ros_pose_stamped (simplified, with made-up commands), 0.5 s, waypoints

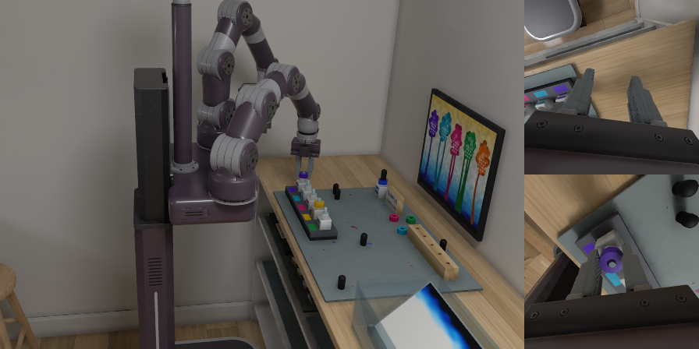R 363 212 95, 0 1 -100, 93 -37 -1, 30. L 256 388 204, 0 0 -100, 45 89 0, 46. Base. Camera -152 -1610 898, 18 90 -40, 98 -18 4
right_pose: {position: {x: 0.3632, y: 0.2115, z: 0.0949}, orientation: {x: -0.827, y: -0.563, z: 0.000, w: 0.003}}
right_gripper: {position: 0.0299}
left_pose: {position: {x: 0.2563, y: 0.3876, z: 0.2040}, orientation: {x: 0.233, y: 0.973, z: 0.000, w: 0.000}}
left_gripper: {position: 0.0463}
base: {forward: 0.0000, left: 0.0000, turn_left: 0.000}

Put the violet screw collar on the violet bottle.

right_pose: {position: {x: 0.3633, y: 0.2111, z: 0.0957}, orientation: {x: -0.824, y: -0.567, z: -0.002, w: 0.001}}
right_gripper: {position: 0.0496}
left_pose: {position: {x: 0.2563, y: 0.3869, z: 0.2047}, orientation: {x: 0.231, y: 0.973, z: 0.001, w: 0.001}}
base: {forward: 0.0001, left: 0.0001, turn_left: 0.000}
